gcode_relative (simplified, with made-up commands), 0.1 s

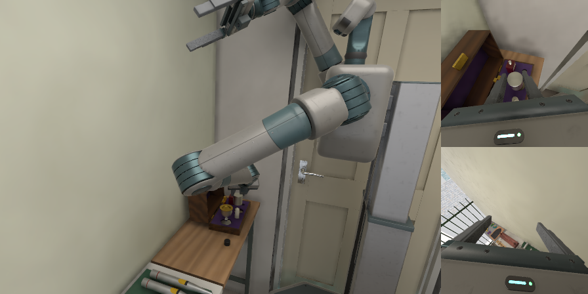R 451 353 776, 49 76 -42, 59 -65 -48, 128. L 452 -33 129, 37 -62 -69, -86 -52 0, 44. Camera 83 956 661, 41 -87 -28, -90 -43 3

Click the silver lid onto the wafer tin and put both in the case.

T2 G91 G1 X0.0 Y-0.7 Z-6.6 A0.0 B0.0 C0.0 S33.8
